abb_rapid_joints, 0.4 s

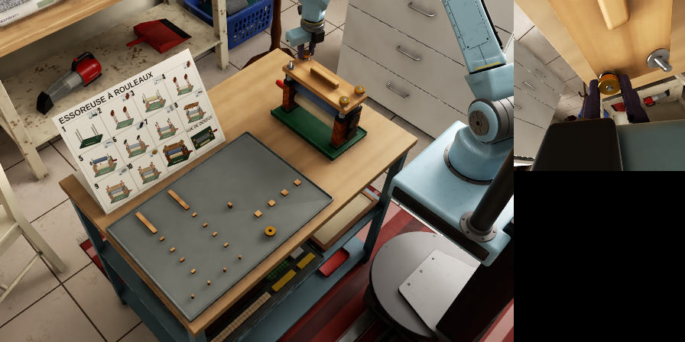R joints 21 47 52 91 -61 73 -143, 604 94 208, 0 0 -100, 27 96 0, 26. Torso joints 554. Base. Camera -169 1056 1168, 45 -43 -78, -69 -72 0
MoveAbsJ [21.5,47.0,52.0,91.2,-60.9,73.5,-143.4], vmax, fine, tool0;
g_MoveTo 26.0;
Set_torso [554.3];
Set_base [0.0,0.0,0.0];

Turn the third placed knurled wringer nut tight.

MoveAbsJ [17.5,43.5,44.4,92.3,-53.0,68.9,-118.0], vmax, fine, tool0;
g_MoveTo 0.1;
Set_base [0.0,0.1,0.0];
